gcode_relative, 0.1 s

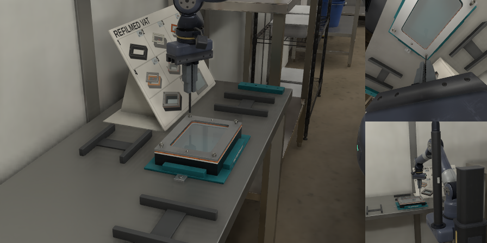R 596 112 990, 0 0 -100, 56 83 0, 4. Base. Camera 220 1150 1382, 33 -85 -40, -94 -35 -1

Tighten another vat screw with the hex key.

G91 G1 X0.0 Y0.0 Z0.0 A0.0 B0.0 C0.0 S0.0
